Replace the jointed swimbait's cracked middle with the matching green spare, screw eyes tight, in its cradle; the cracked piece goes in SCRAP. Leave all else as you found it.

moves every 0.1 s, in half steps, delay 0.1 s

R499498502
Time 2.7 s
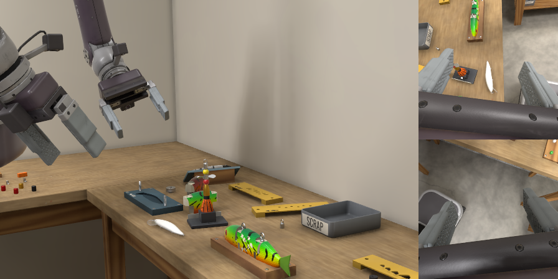C511 R447553494550580534577478440094e406444501 L461559596544561434410528466094e417458627

B504497504
L497498501 B515490515
B528483529
R512504496 B538477538
B542474541
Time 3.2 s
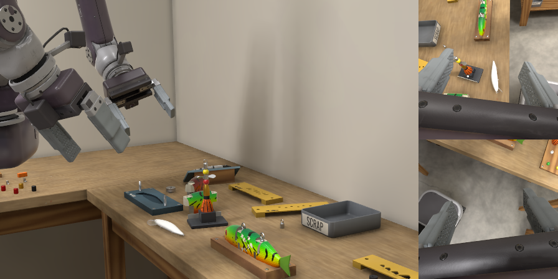C511 R463552497547580537581477446094e423444500 L469559599549561438413528459094e424458626

B539476539
B530482530
B516490517
hold
hold
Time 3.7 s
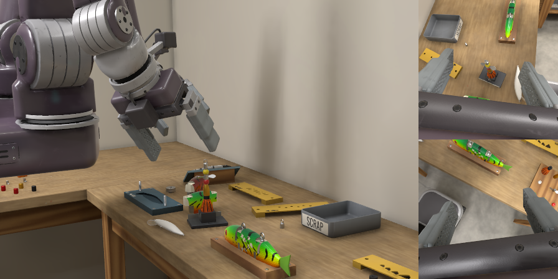C511 R485553501543580542586478454094e443444501 L482559603554561443417528451094e432458626

hold
R505502498
hold
hold
hold
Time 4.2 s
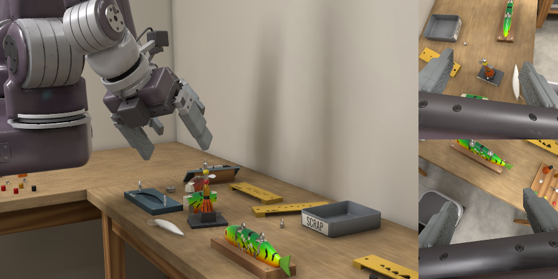C511 R485553500543580542586478454094e443444500 L482559603554561443417528451094e432458626

hold
hold
hold
R503504508497496501500 L496500511499498502500
R509512521494490504495 L489502528499494504495
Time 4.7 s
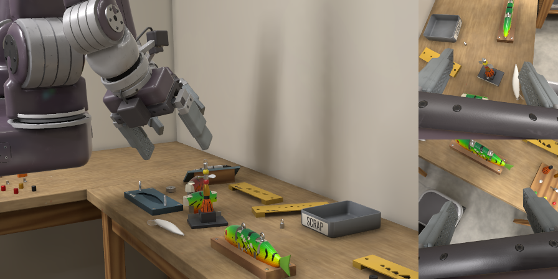C511 R484553501542580542587478455094e443444500 L481559604554561443417527451094e432458626

R519526544489478511500 L474506559500486506500
R529540566481466516492 L458510589498480510492
R536548577475460518500 L449512609497478514500
R540550583472456517496 L448514619496476516496
R542550582471456512500 L448514619496474516500
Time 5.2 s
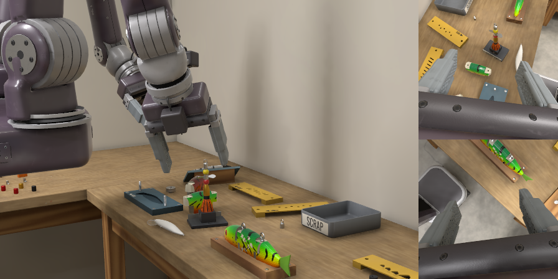C511 R493565519517592535598486489080e459447507 L470562628558565451425518436080e423459639

R542548582470456510495 L446514616494474515495
R545548581469454507500 L445512616494474515500
R548548580468454504496 L444512618494472515496
R547544575471458501500 L449512611493474512500
R543538569474464500500 L455510596492478510500
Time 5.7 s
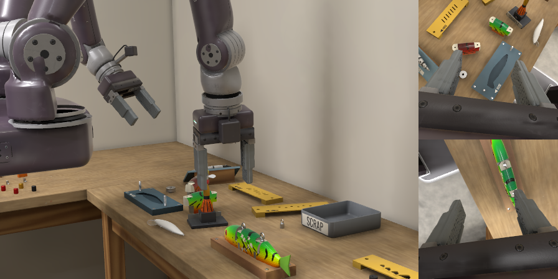C511 R503578539500599511596496529071e479453524 L457565656560569460440506420071e413462651

R531526547482474497500 L465506566495486507500
R515514521493486497500 L480502533499492504500
R505504504 L492498510501496503500
R503500497500498500500
R501500496
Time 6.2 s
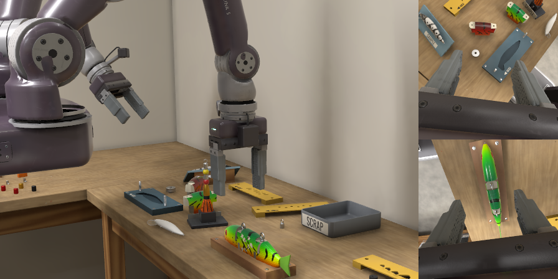C511 R509583548500600500589500545071e486460538 L450566669561571463448500414071e407465658

hold
hold
hold
R497498497
R495496496 L498496495
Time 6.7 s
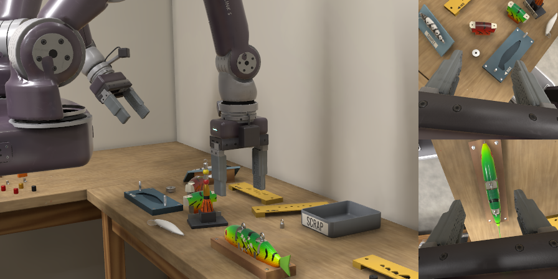C511 R509583548500600500589500545071e486461538 L450567669561571463448500414071e407465658

hold
hold
hold
R501518498500502500482
R503536499500502500460
R506550500501500498468
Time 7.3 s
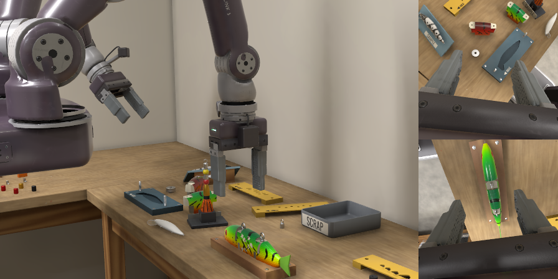C511 R509586548500600500590501544044e488464539 L450566669561571464448500414071e407465658

R506558500501500498491
R502548501
R500534500
R499518497
R497508497
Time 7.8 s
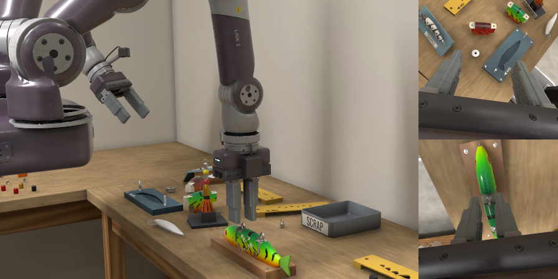C511 R510598549500600500590500544022e494473542 L451566669561571464448500414071e407465658

hold
hold
R501498498500500500478
hold
hold
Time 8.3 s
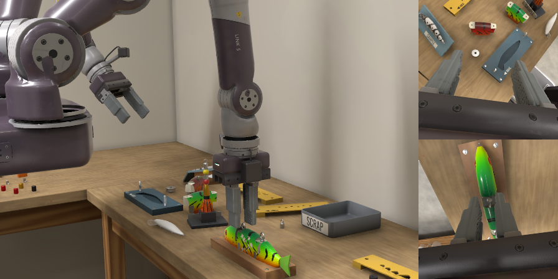C511 R510599548500600500590500544010e495474542 L450566669561571463448500414071e407465658

hold
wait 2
R499500497500456500500
R499500497500410500500
R498500499500394500500
R498500499500396500500
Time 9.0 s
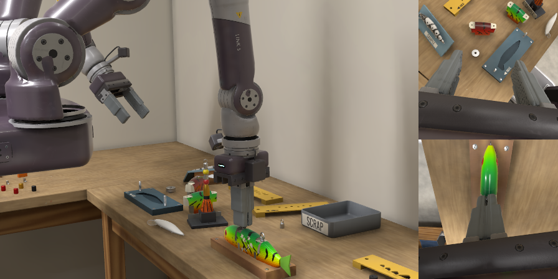C511 R510599548500600500562500578002e495474542 L450566669561571463448500414071e407465658

R499498497500396500500
R497498497499396502500
R499498497499394502500
R499500497502394501500
R499498497502394501500
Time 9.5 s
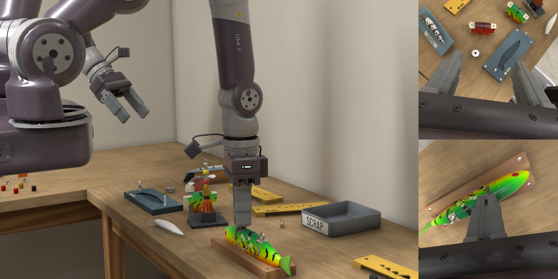C511 R510599548500600499477501597002e495474542 L450566669561571463448500414071e407465658

R498498499500394500500
R498500499500392500500
R498500499500392500500
R498498499500396500500
R498498499500394500500
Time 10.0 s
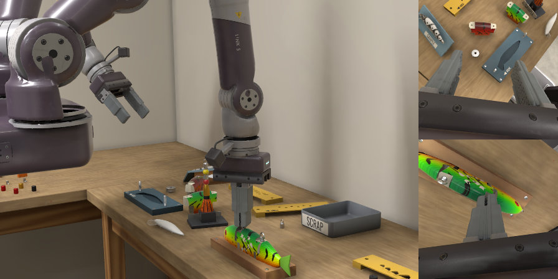C511 R510599548500600500405500531002e495474542 L450566669561571464448500414071e407465658

R498500499500394500500
R498500499500394500500 L499498497
R496500499500394500500
R496500499500392500500
R498500499500396500500
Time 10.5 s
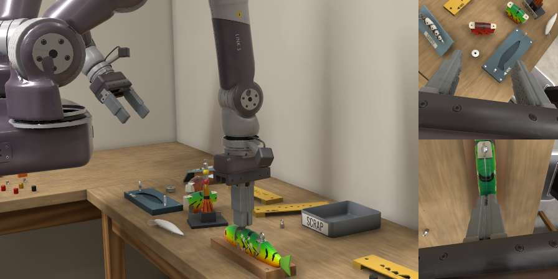C511 R510599548500600500424500436002e494474542 L451566669561571464448500414071e407465658

R498500499502394501500
R498498499502394501500
R496498499500402500500
R496498499500440500500
R496498499500478500500
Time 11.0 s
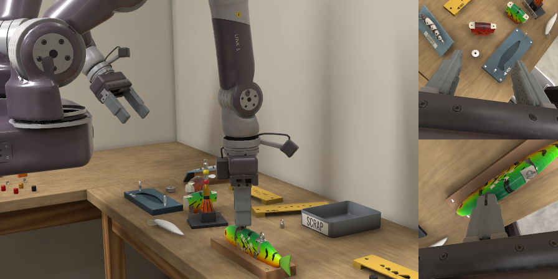C511 R510599548501600500512500401002e494474542 L451566669561571463448500414071e407465658

hold
hold
R499500497499502502520
hold
hold
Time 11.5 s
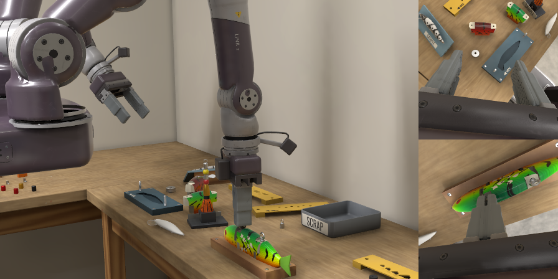C511 R510599548501600500521500402002e494474542 L451566669561571464448500414071e407465658

hold
hold
hold
hold
hold
R499498497500506500500
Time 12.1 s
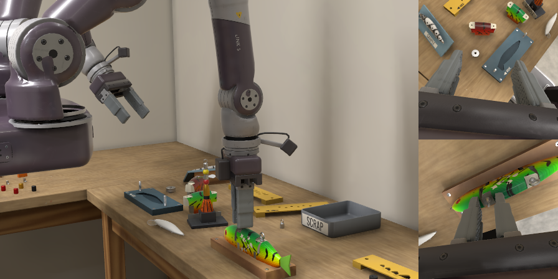C511 R510599548500600499521499402022e494474542 L450566669561571463448500414071e407465658

R499498497500546500500
R498498499501588498500
R498498499501604498500
R499498497502608501500
R499500497502612501500
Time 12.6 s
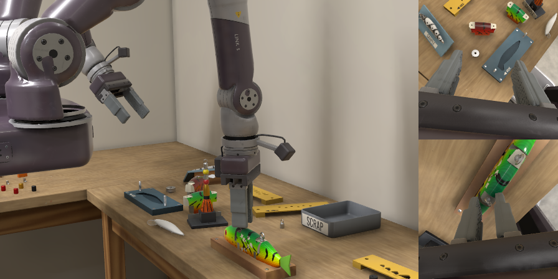C511 R510599549500600500448500415022e494474542 L450566669561571463448500414071e407465658

R499500497500610500500
R499500497500610500500
R499498497500610500500
R499498497500608500500
R499498497500610500500
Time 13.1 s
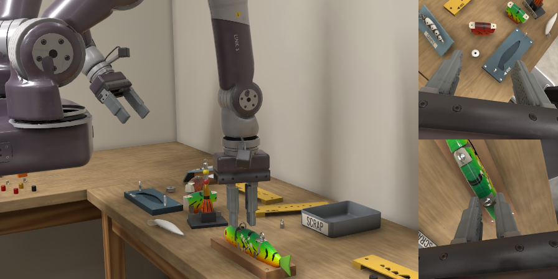C511 R510599548500600500400500493022e494474542 L451566669561571463448500414071e407465658

R501498498500608500500
R499500497500608500500
R498500499500610500500
R498498499500610500500
R499498497500610500500
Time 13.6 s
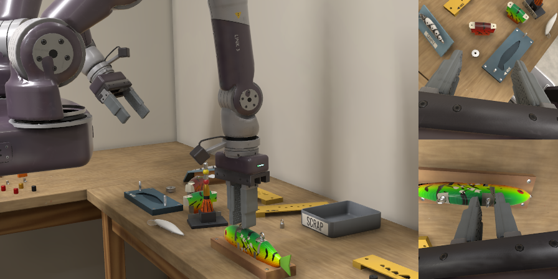C511 R510599549500600500452500588022e494474542 L451566669561571463448500414071e407465658

R499500497500610500500e508500501 Le501500498
R499500497501610498500
R499500497501608498500
R499498497500608500500
R499498497500610500500
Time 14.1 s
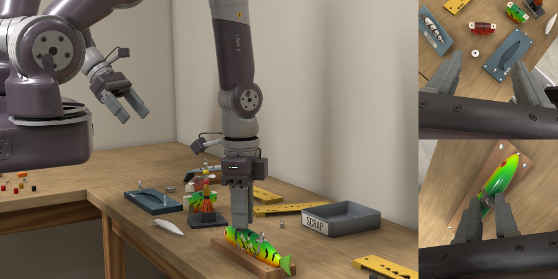C511 R510599548500600499553500585022e495474542 L451566669561571463448500414071e407465657

R498500499501608498500
R498500499501610498500
R499498497502610501500
R499498497502610501500
R499498497500610500500
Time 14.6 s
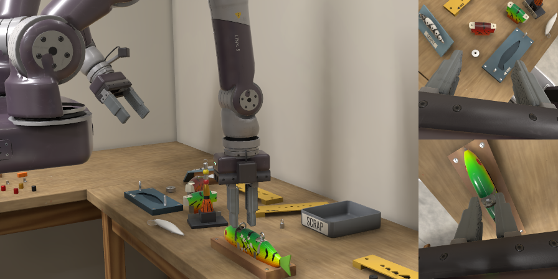C511 R510599548500600500600500508022e494474542 L450566669561571463448500414071e407465657

R499498497500608500500
R499498497500608500500
R499500497500600500500
R499500497500562500500
R499500497500522500500
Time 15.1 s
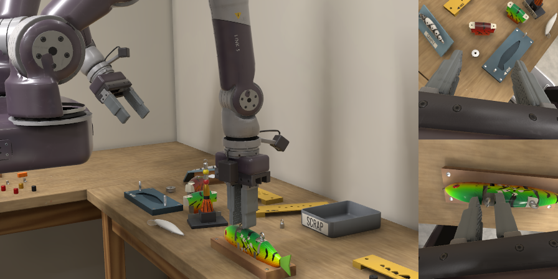C511 R510599548500600500563500422022e494474541 L450566669561571463448500414071e407465657

hold
R498498499501500498478
hold
hold
hold
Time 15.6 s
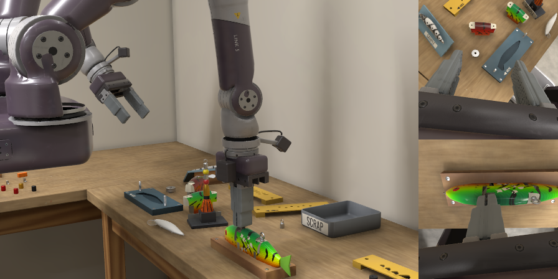C511 R510599548500600500559500419002e494474542 L450566669561571463448500414071e407465657

R499498497500492500500
R499498497500452500500
R499498497500412500500
R499498497500394500500
R499498497500392500500
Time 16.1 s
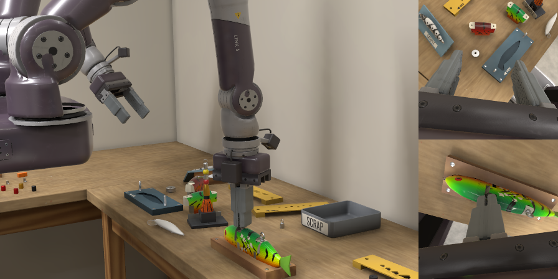C511 R510599548500600500589500454002e494474542 L451566669561571463448500414071e407465657

R499498497500392500500
R498498499500392500500
R498498499500390500500
R499498497500390500500
R499498497500392500500
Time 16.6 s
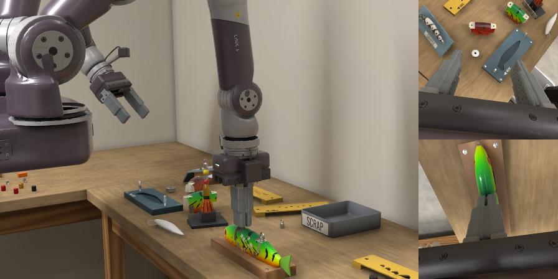C511 R510599548501600500585500553002e494474542 L451566669561571463448500414071e407465657

R499498497499390502500
R499498497499390502500
R499498497500390500500
R499498497500390500500
R498498499500392500500
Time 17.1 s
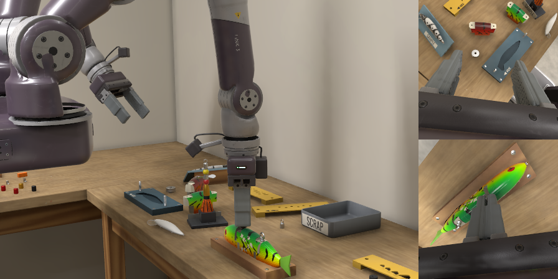C511 R510599548500600500486500599002e494474541 L451566669561571463448500414071e407465657

R498498499500392500500
R499498497500390500500
R499500497500392500500
R499500497500392500500
R499498497500390500500
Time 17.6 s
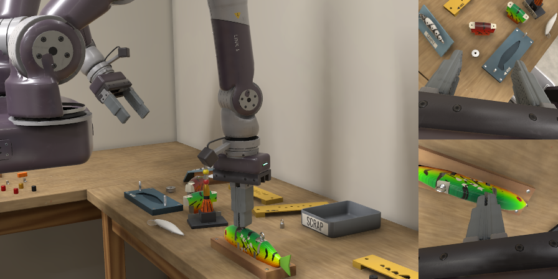C511 R510599549500600500412500548002e494474541 L450566669561571463448500414071e407465657

R499498497500388500500
R499498497500392500500
R497498497500392500500
R497498497500390500500
R499498497500390500500
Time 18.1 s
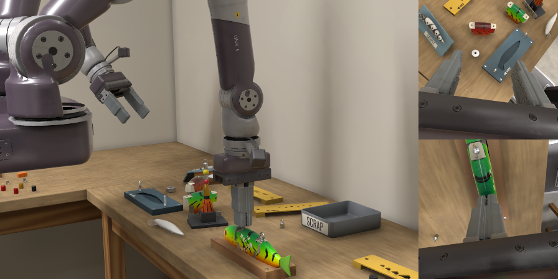C511 R510599548500600500415500447002e494474541 L451566669561571463448500414071e407465657

R499500497500390500500
R498500499500390500500
R498498499500390500500
R498498499500398500500
R499498497500438500500
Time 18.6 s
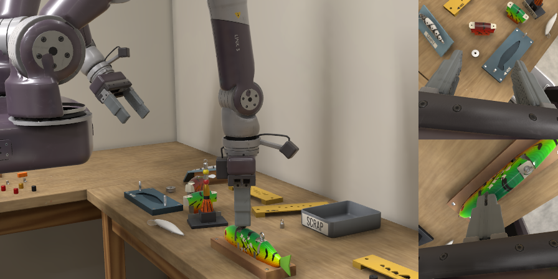C511 R510599548500600499503499400002e493474541 L451566669561571463448500414071e407465657

R499498497502478501500
hold
hold
hold
R498498499500500500520
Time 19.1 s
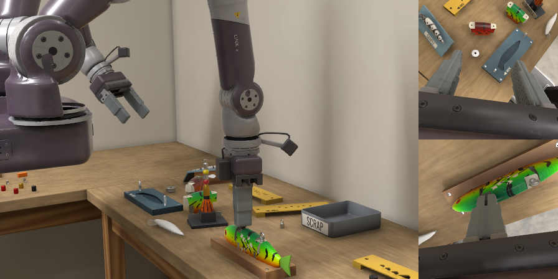C511 R510599548500600500521500402002e494474541 L451566669561571463448500414071e407465657

hold
hold
R499500497
R499500497501508498500
R499498497501548498500
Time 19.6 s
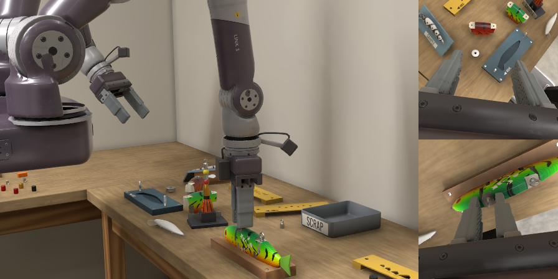C511 R510599549500600500519500402022e493474541 L450566669561571463448500414071e407465657

R499498497500588500500
R499500497500606500500
R499500497500608500500
R499498497500610500500
R499498497500608500500
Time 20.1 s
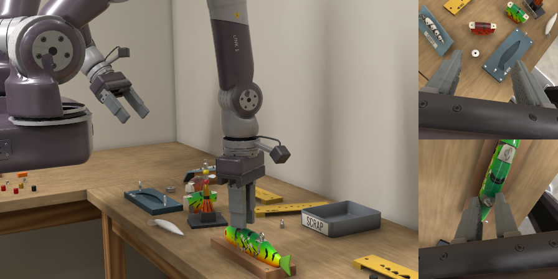C511 R510599548500600500439500421022e493474541 L451566669561571463448500414071e407465657

R499498497500608500500
R498498499500612500500
R498500499500610500500
R499500497500608500500
R499498497500610500500
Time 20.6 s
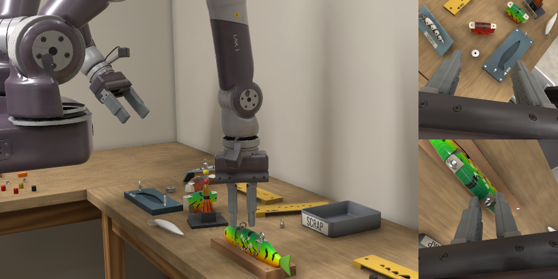C511 R510599548500600500403500524022e493474541 L450566669561571463448500414071e407465657

R499498497500610500500
R499500497500608500500
R501500498500608500500
R499498497501608498500
R499498497501610498500
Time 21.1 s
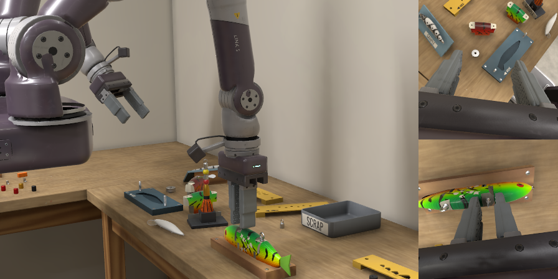C511 R510599548500600500462500592022e493474541 L451566669561571463448500414071e407465657

R498498499500610500500
R498498499502610501500
R499498497500610500500
R499500497500610500500
R499500497501608498500
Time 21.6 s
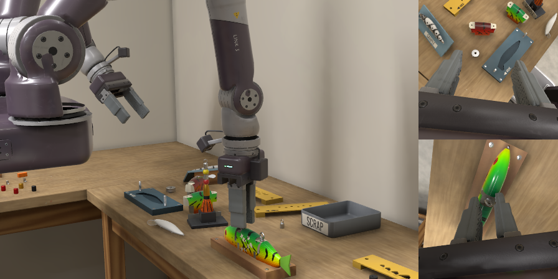C511 R510599548500600500570500572022e493474541 L451566669561571463448500414071e407465657

R499498497501606498500
R499498497500610500500
R499500497500610500500
R498500499500610500500e507500503 Le501500498
R498498499500608500500
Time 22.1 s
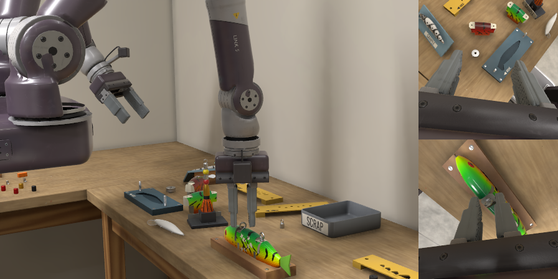C511 R510599548500600500599500487022e492474541 L450566669561571463448500414071e407465657

R499498497501610498500
R499500497501600498500
R499498497500562500500
R499498497500522500500
hold
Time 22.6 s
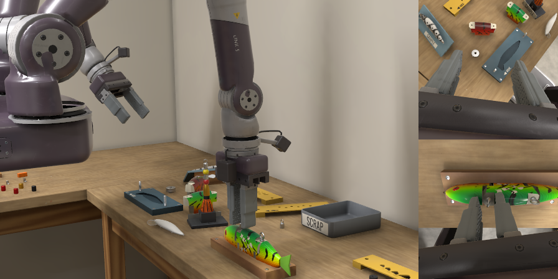C511 R510599548500600500559500420022e493474541 L450566669561571463448500414071e407465657

R499500497500498500478
hold
hold
hold
R498498499500494500500
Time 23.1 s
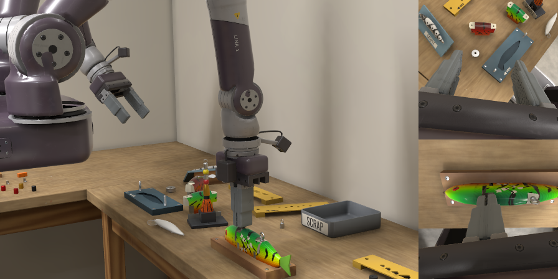C511 R510599548500600500559500420002e493474541 L451566669561571463448500414071e407465657

R498498499500454500500
R499498497500412500500
R499498497502396501500
R498498499502392501500
R498498499500392500500
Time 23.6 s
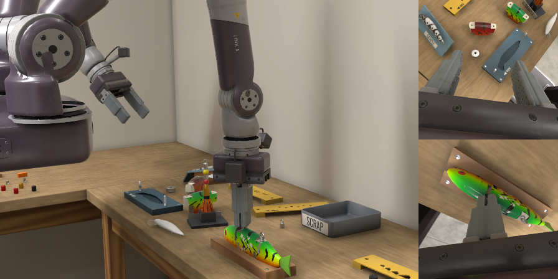C511 R510599548500600500596500473002e493474541 L451566669561571463448500414071e407465657

R499498497500390500500
R499498497500392500500
R498498499500390500500
R498498499500390500500
R499498497499390502500
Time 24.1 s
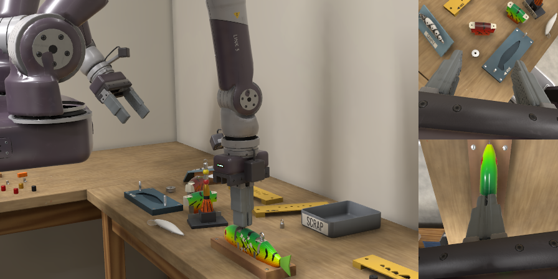C511 R510599549501600500572500570002e493474541 L451566669561571463448500414071e407465657

R499498497499390502500
R499500497500392500500
R499500497500392500500
R497498497499390502500
R497498497499390502500
